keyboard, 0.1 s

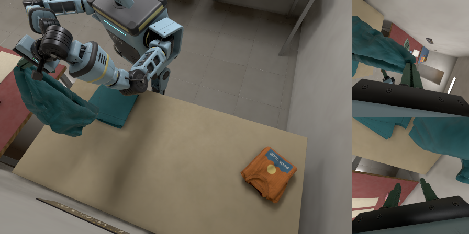R -652 836 719, -31 87 -39, 39 -25 -88, 50. L -527 541 482, -85 51 9, -50 -86 13, 3. Base. Camera 1239, -3 89 45, 100 3 0

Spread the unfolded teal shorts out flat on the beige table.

L> a1 w3 e2 x1
